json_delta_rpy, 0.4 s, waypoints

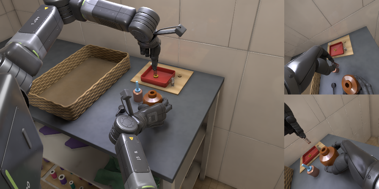R 420 319 894, 15 90 -42, 99 -16 0, 64, tips 15 8 124, 24 87 125, 6 88 126, -10 43 56, -22 42 51. L 455 390 1010, -1 0 -100, -37 -93 1, 2, tips 15 -34 124, 16 -57 125, 6 -44 64, -10 -40 57, -21 -40 52. Base. Camera 261 -326 1472, 15 77 -63, 97 -24 -7

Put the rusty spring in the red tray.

{"right": {"position": {"x": 0.4, "y": 0.0, "z": -1.3}, "rotation": {"roll": 0.1, "pitch": 0.1, "yaw": 0.0}, "grip": 0.51, "thumb": {"thumb_x": 2.3, "thumb_y": 47.9, "thumb_z": -14.0}, "index": {"index_x": -2.2, "index_y": -24.1, "index_z": -3.0}, "middle": {"middle_x": -0.6, "middle_y": -26.0, "middle_z": -5.0}, "ring": {"ring_x": -0.2, "ring_y": 0.2, "ring_z": -0.4}, "little": {"little_x": 0.6, "little_y": -0.8, "little_z": -0.3}}, "left": {"position": {"x": 44.1, "y": 91.9, "z": -24.6}, "rotation": {"roll": 0.3, "pitch": -0.2, "yaw": -12.8}, "grip": 0.00, "thumb": {"thumb_x": 2.0, "thumb_y": -8.0, "thumb_z": -2.0}, "index": {"index_x": 1.7, "index_y": 8.1, "index_z": -1.9}, "middle": {"middle_x": 0.0, "middle_y": -1.0, "middle_z": -1.7}, "ring": {"ring_x": 0.2, "ring_y": -2.6, "ring_z": -1.5}, "little": {"little_x": 0.1, "little_y": -0.9, "little_z": -0.9}}, "base": {"forward": -0.1, "left": 0.0, "turn_left": 0.0}}
